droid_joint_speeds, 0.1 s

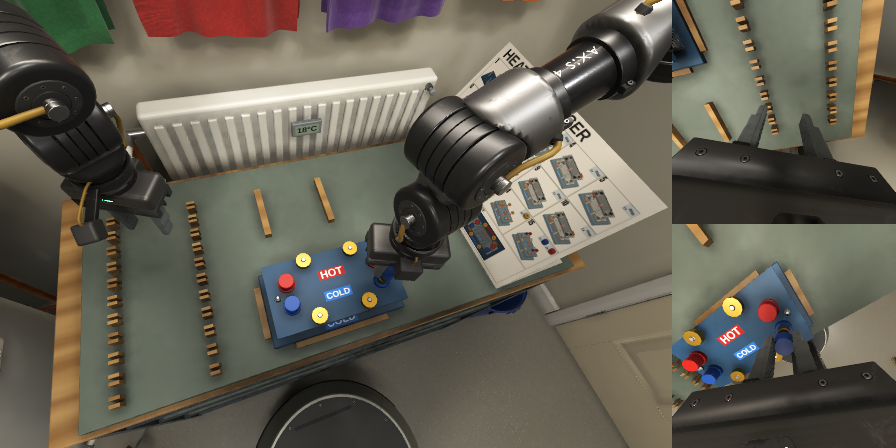R joints 96 15 -118 122 -64 -8 -146, 398 -129 138, -1 0 -100, -36 -93 0, 25. L joints 98 23 -121 84 -63 10 -54, 582 229 154, 0 0 -100, 43 90 0, 46. Torso joints 817. Base. Camera 267 73 638, 42 -25 -87, -32 -94 12

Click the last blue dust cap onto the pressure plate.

[-0.14, -0.02, -0.05, -0.11, 0.04, -0.11, -0.09, 1.00, 0.00, 0.00, 0.00, -0.01, 0.00, 0.00, 0.00, 0.58, 0.000, 0.000, 0.000, 0.00]
